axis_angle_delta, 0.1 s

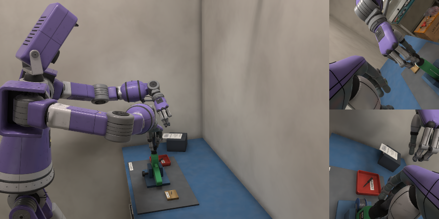R 489 34 174, 0 -1 -100, 56 83 -1, 32, tips 15 23 125, 24 69 125, 6 70 126, -10 41 62. L 588 153 236, 28 -32 -90, 18 94 -28, 23, tips 15 -28 124, 23 -66 126, 7 -66 125, -10 -40 66. Base. Camera 208 -1286 771, 24 93 -29, 96 -26 -4

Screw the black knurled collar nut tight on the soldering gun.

right position: 0.1 0.1 0.0; rotation: 0.03 0.00 1.00 20.2; gripper: 3.1; thumb: 0.0 0.1 0.0; index: 0.0 0.0 0.0; middle: 0.0 -0.1 0.0; ring: 0.0 -0.1 0.4
left position: 0.0 0.0 -0.1; rotation: 0.06 0.93 -0.36 0.1; gripper: 2.3; thumb: 0.0 0.1 0.0; index: 0.0 0.0 0.0; middle: 0.0 0.0 0.0; ring: 0.0 0.0 0.0
